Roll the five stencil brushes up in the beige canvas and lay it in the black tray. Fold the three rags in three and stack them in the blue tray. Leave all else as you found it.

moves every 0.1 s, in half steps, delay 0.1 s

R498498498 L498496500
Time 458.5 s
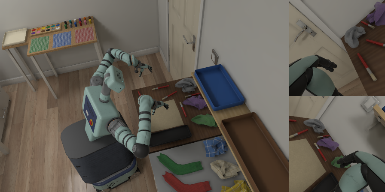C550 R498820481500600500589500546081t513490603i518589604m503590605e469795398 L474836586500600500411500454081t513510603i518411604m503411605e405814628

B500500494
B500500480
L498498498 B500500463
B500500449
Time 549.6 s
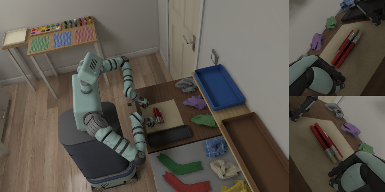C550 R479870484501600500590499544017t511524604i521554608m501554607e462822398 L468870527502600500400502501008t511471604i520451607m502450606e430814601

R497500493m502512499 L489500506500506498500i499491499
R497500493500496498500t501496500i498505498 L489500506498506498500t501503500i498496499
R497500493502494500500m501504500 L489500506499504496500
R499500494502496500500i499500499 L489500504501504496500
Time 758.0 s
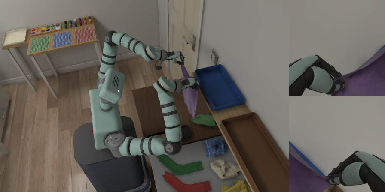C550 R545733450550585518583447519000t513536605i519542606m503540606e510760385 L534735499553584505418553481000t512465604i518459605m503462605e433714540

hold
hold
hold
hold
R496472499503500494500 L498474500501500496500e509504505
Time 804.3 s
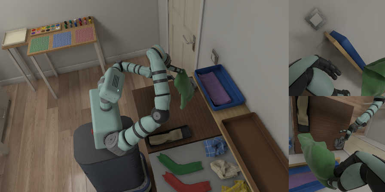C550 R529726474588547488473569567000t514532605i517542606m504539605e498736413 L519794514522489403402501478034t512484604i518438605m504437605e424813586

R495494491485472494500 L498502488494500497500
R497494492487470494500 L498504488494500497500
R497494493486472496500e501502492 L498504488492500499500
R497494493484472496500 L500502486492500499500
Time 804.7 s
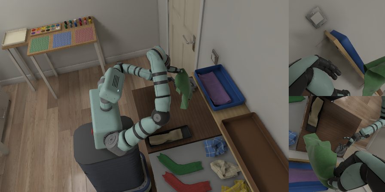C550 R529725473590542504461578550000t514532605i517542606m504539605e499735410 L519795512522483404403501478034t512484604i518438605m504437605e424817585

R497494492485472494500e501500492 L498502486494500499500
R497496492485472494500e501500490 L498500486494500497500
R495496491485472494500e501500490 L498500486492500497500
R497494492485470494500e499498492 L498502486494500499500
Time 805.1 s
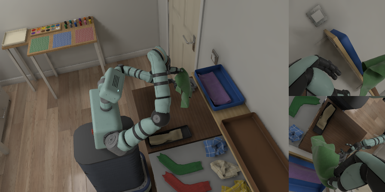C550 R528724473590540517457584533000t514532605i517542606m504539605e498735408 L519796510522478405403501478034t512484604i518438605m504437605e425820583

R499494492486472496500e499498492 L498502488494500499500
R497496493492484499500e501500496 L499500492
hold
hold
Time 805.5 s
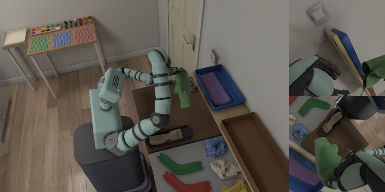C550 R528724472587540528454587519000t514532605i517542605m504539605e498734406 L519796508521474406403501478034t512484604i518438605m504437605e426824581

R498498498
hold
hold
hold
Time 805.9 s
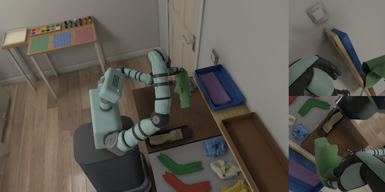C550 R528724472587540528454587519000t514532605i517542605m504539605e498734406 L519796508521474406403501478034t512484604i518438605m504437605e426824581

hold
hold
hold
hold
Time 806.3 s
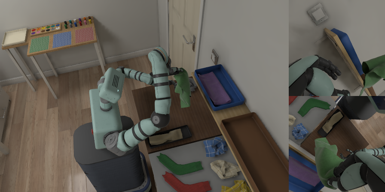C550 R528724472587540528454587519000t514532605i517542605m504539605e498734406 L519796508521475406403501478034t512484604i518438605m504437605e426823581

hold
hold
hold
hold
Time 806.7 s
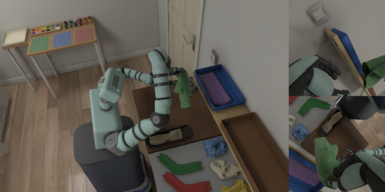C550 R528724472587540528454587519000t514532605i517542605m504539605e498734406 L519796508521475406403501478034t512484604i518438605m504437605e426823581

hold
hold
hold
hold
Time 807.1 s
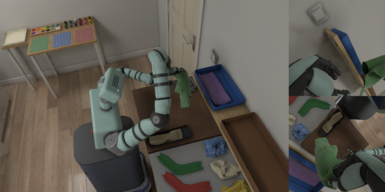C550 R528724472587540528454587519000t514532605i517542605m504539605e498734406 L519796508521475406403501478034t512484604i518438605m504437605e426823581

hold
hold
hold
hold
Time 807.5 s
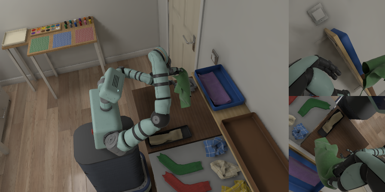C550 R528724472587540528454587519000t514532605i517542605m504539605e498734406 L519796508521475406403501478034t512484604i518438605m504437605e426823581

hold
hold
hold
hold
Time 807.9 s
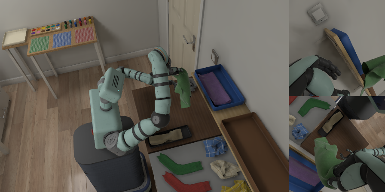C550 R528724472587540528454587519000t514532605i517542605m504539605e498734406 L519796508521475406403501478034t512484604i518438605m504437605e426823581

hold
hold
hold
hold
hold
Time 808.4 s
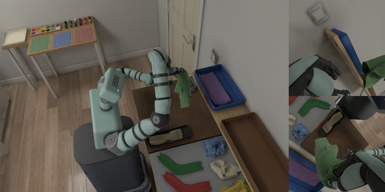C550 R528724472587540528454587519000t514532605i517542605m504539605e498734406 L519796508521475406403501478034t512484604i518438605m504437605e426823581

hold
hold
hold
L508508475492498501500
L515518452486496502500
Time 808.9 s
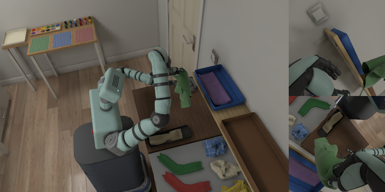C550 R528724472587540528454587519000t514532605i517542605m504539605e498734406 L519797508522474406403500477034t512484604i518438605m504437605e426823581

L519518442484496502500
L519514442484494502500
L517510442484494502500
L513504441484494502500
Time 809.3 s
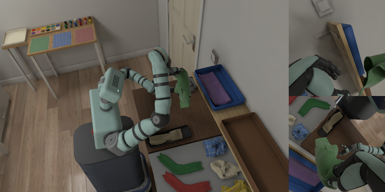C550 R528724472587540528454587519000t514532605i517542605m504539605e498734406 L524801494526460412404495474034t512484604i518438605m504437605e439824576

L511498439482494501500
L513494437481492503500
L513488439481492503500
L510486443481492503500
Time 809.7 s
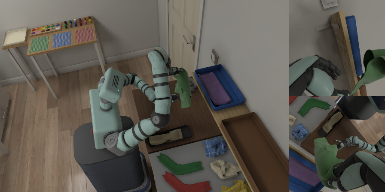C550 R528724472587540528454587519000t514532605i517542605m504539605e498734406 L527800483531450419405490470034t512484604i518438605m504437605e447830569

L509484453
L510482461
L509480469500500500500
L510480473
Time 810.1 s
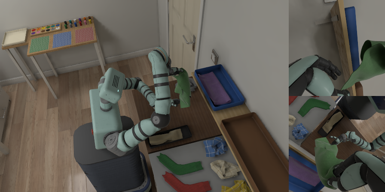C550 R528724472587540528454587519000t514532605i517542605m504539605e498734406 L530797473534445424406487468034t512484604i518438605m504437605e455833559

L511480477
L509478483
L503484490
hold
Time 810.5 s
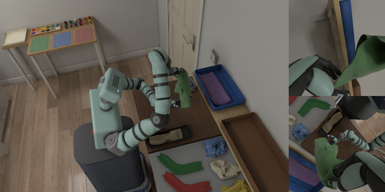C550 R528724472587540528454587519000t514532605i517542605m504539605e498734406 L532793469534445424406487468034t512484604i518438605m504437605e461831555

hold
hold
hold
hold
L498498502
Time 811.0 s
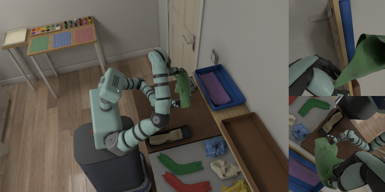C550 R528724472587540528454587519000t514532605i517542605m504539605e498734406 L532793469534445424406487468034t512484604i518438605m504437605e462831555

hold
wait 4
Lt500499500m500501500
Lt500494500i500505500m500505500
hold
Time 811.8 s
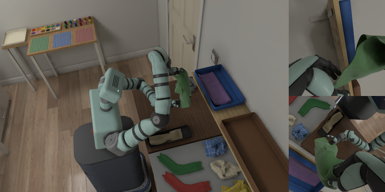C550 R528724472587540528454587519000t514532605i517542605m504539605e498734406 L532793469534445424406487468034t512484604i518438605m504438605e461831555

Li500505500m500505500
Lt500496500i500505500m500505500
Lt500496500i500505500m500505500
Lt500496500i500505500m500505500
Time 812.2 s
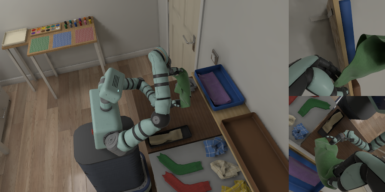C550 R528724472587540528454587519000t514532605i517542605m504539605e498734406 L532793469534445424406487468019t512477605i518445605m504445605e461831555

Lt500496500i500505500m500505500
Lt500496500i500505500m500505500
Lt500495500i500505500m500505500
Lt500495500i500505500m500505500
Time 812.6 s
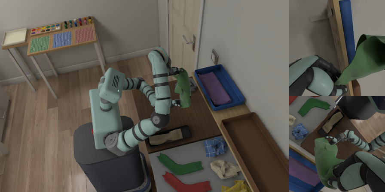C550 R528724472587540528454587519000t514532605i517542605m504539605e498734406 L532793469534445424406487468010t513473605i518450605m504450605e461831555

Lt500495500i500505500m500505500
Lt500495500i500506500m500505500
Lt500495500i500506500m500506500
Lt500495500i500506499m500506500
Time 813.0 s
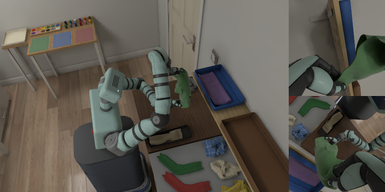C550 R528724472587540528454587519000t514532605i517542605m504539605e498734406 L532793469534445424406487468000t513468605i518456606m504456606e461831555

Lt500493499i500506498m500506499
Lt500492498m500504498
Lt501483494i498510496m501507496
Lt502475490i497514493m501510494
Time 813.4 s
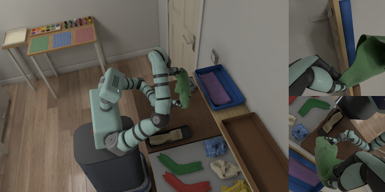C550 R528724472587540528454587519000t514532605i517542605m504539605e498734406 L532793469534445424406487468000t513468606i519458605m503458607e461831555

Lt503474489i498515493m501511494
hold
hold
hold
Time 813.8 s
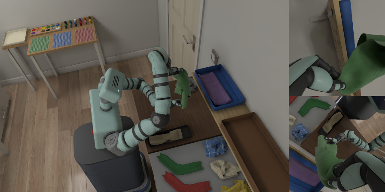C550 R528724472587540528454587519000t514532605i517542605m504539605e498734406 L532793469534445424406487468000t512466605i517458605m503461605e461831555

hold
hold
hold
hold
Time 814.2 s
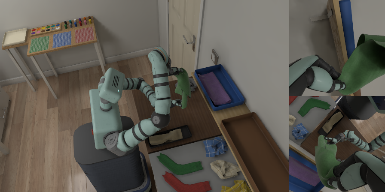C550 R528724472587540528454587519000t514532605i517542605m504539605e498734406 L532793469534445424406487468000t512466605i517458605m503461605e461831555

hold
hold
hold
hold
hold
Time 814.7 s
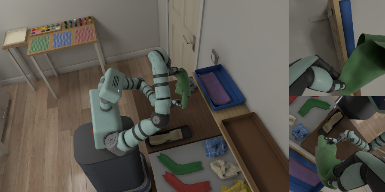C550 R528724472587540528454587519000t514532605i517542605m504539605e498734406 L532793469534445424406487468000t512466605i517458605m503461605e461831555

hold
R500504484510512503500 L494480515514502502500
R505510468519522509500 L491464533528504504500
R505512462523526511500 L491458537534504505500
R505512464522526513500 L489456535536504505500
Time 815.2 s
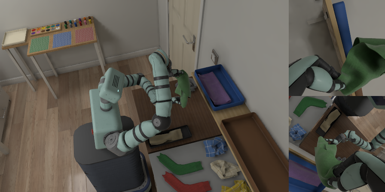C550 R529725469588540524454584529000t514532605i517542605m504539605e499736402 L532790473533454418406489468000t512466605i517458605m503461605e462821563

R505512466522526513500 L489454533536506505500
R507514469521526511500 L489454531534506505500
R504514470521526511500 L492456527534504505500e475366531
R504514470522528513500 L492456525536504505500m501507496e467352521
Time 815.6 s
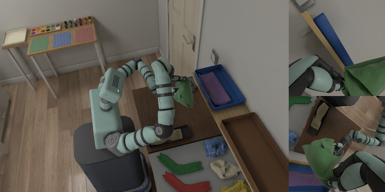C550 R531729460588546512456571555000t514532605i517542605m504539605e501740391 L530781481531481407405494469000t512466605i517458605m503461605e457787577

R504514470522526513500e507510483 L493454523535506507500e457336502
R506514475523526511500e505518468 L493452523533506507500e450330483
R503514476523526511500 L493450523534504505500e444344468
R501514476523526511500 L493450521536504505500e446366458
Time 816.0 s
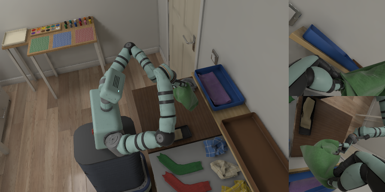C550 R532733455585552503462558572000t514532605i517542605m504539605e502742386 L529774486528503404404497472000t512466605i517458606m503461605e450760577

R503516478522526513500 L493452519536504505500e448388452
R505516482522526513500t501521491 L495450518536502505500e453404449
R504516486522526513500t500513494i499492496m500500498 L496450514538502503500
R502516486524524514500t499498499i500507500m499512500 L496446512538500502500
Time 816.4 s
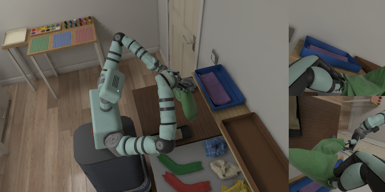C550 R533738450579561495475539589000t515532605i517542605m504539605e502746377 L528763491524531408403501475000t512466605i517458606m503461605e435731565

R500518486526524516500t498487500i500517500m499519501 L494446511538500502500
R500518488526524516500t498484500i501519500m500516500 L493444507538500503500e471454451
R500518488524524516500i500514500m500513500 L493446505538500503500e486474472
R501520490524524516500t500494500i500505500 L497450508538500502500e498490486
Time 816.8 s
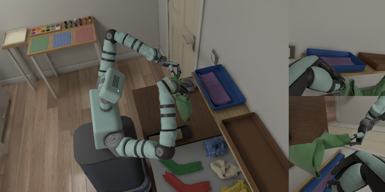C550 R534742448572569494488521597019t513523604i518556606m503554606e501749372 L527754493523553419403505476000t512466605i517458606m503461605e429721556

R501518492526524516500m500504500 L497454506538498502500e506492487
R501518490526524516500 L498460502536498503500e512494486
R502518486524522518500t500499500i500501500m500502500 L498462498532498503500e515492482
R502518484523518520500 L497468495528498502500e513492480
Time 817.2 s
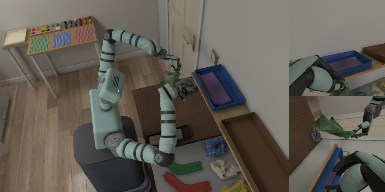C550 R534747446562579496505501600031t513517604i518561606m503561605e500753366 L527745495523575437403510477000t512466605i517458606m503461605e429719553

R502518484523518520500 L497472493524496499500e513490480
R502520484523518520500t500499500 L499472494524496499500e515492478
R502520484523518522500 L499474494524496501500e520492477
R504520484525518522500 L497476492524496501500e520494477
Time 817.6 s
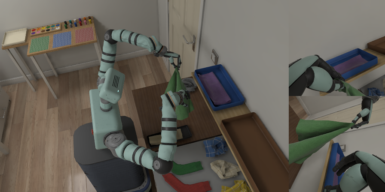C550 R535753442548588505522483596033t513517604i518562606m503563605e497758358 L527739495523587456404515477000t512465605i517458606m503461605e432717548

R504518486525518520500 L499476492524496499500e520494477
R502520486523518520500 L499478494524496501500e522496477
R502518488523518522500 L499480492524496501500e522496475
R501518490523518522500 L499482492524496499500e522496475
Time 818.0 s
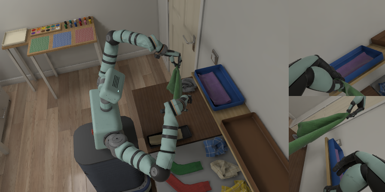C550 R536757439536592514537472588034t513516604i518562606m503563605e494761353 L527735494524593472404517477000t512465605i517458606m503461605e435716544

R501518492523518522500 L499484494524496499500e522498475
R499518494523518522500 L497486493524496501500e524500475
R498516498523516524500 L497490493522496503500e524500475
R500516498525514526500 L499490494522496503500e524500475
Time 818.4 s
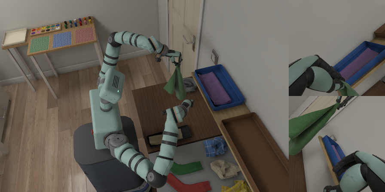C550 R536762438523593527554464576034t513516604i518562606m503563605e490764347 L528732493524597490405521478000t512465605i517458606m503461605e439715538

R500516500525512526500 L499490494522496503500e526502475
R500516498523512526500 L499490492520496501500e524504475
R500516500522512527500 L499492492520494501500e524504473
R500514500524512528500 L499492494520494503500e526506472
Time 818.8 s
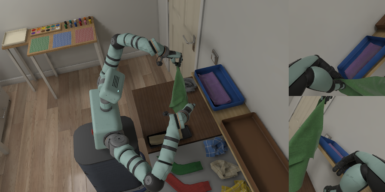C550 R536767438507589545570464561034t513516604i518562606m503563605e486766343 L528730491522597509405523478000t512465605i517458606m503461605e445715531

R500514500525512526500 L497492493520496503500e526506473
R500516502525512526500 L497492493522496503500e526506473
R497514504522512527500 L499492494522494503500e525506469
R497514504522512527500 L499494492520494501500e525508469
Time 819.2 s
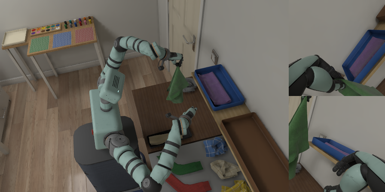C550 R537770438496581559581468550034t513516604i518562606m503563605e484768341 L528729490519596523405524479000t512465605i517458606m503461605e448716527

R499514504525514526500 L499496492520494501500e526512472
R499514506525514526500 L499496492522496503500e525512469
R497514508524512528500 L499496492522496503500e517508466
R497512506521510525500 L497498493520494503500e511504467
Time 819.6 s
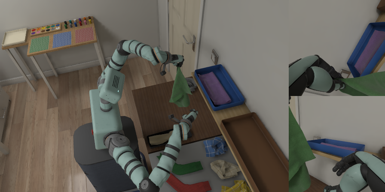C550 R537774439486564575592480534034t513516604i518562606m503563605e481770339 L529728488516590540406526479000t512465605i517458606m503462605e454718519

R495506503512506514500 L496498497
R495500503505502505500
hold
R497496504
